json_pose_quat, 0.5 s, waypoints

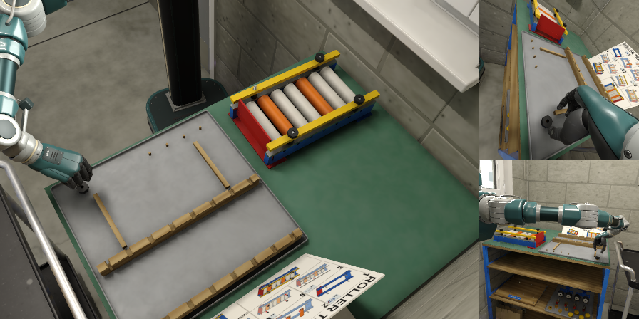R 542 -493 73, 0 2 -100, 47 88 1, 23, tips 15 21 125, 15 73 126, 6 44 74, -10 40 66, -22 39 60. Base. Camera 1144 -377 1013, -45 25 -86, 41 91 5
{"arm": {"position": [0.542, -0.493, 0.073], "rotation": [0.003, -0.243, -0.970, -0.007], "gripper": 0.023, "thumb": [0.015, 0.021, 0.125], "index": [0.015, 0.073, 0.126], "middle": [0.006, 0.044, 0.074], "ring": [-0.010, 0.040, 0.066], "little": [-0.022, 0.039, 0.060]}, "base": [0.000, 0.000, 0.000]}

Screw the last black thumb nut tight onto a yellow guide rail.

{"arm": {"position": [0.544, -0.491, 0.031], "rotation": [0.003, -0.248, -0.969, -0.001], "gripper": 0.022, "index": [0.015, 0.072, 0.126], "middle": [0.006, 0.043, 0.074], "ring": [-0.010, 0.041, 0.067]}}
